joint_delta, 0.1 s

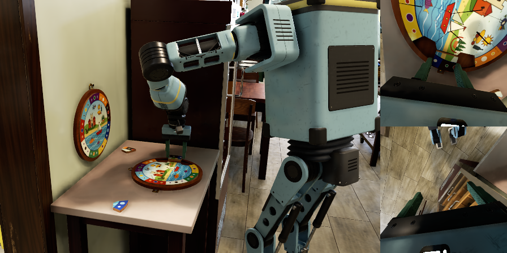R joints 156 9 -138 132 -51 38 -101, 286 -89 330, 0 0 -100, 0 100 0, 110. L joints 77 68 -111 110 62 -54 17, 316 374 38, 0 1 -100, 60 80 0, 54. Torso joints 504. Base. Camera -815 1038 569, 80 -52 -30, -53 -85 4

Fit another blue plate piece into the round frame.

L495498500494500510493498 B500500500
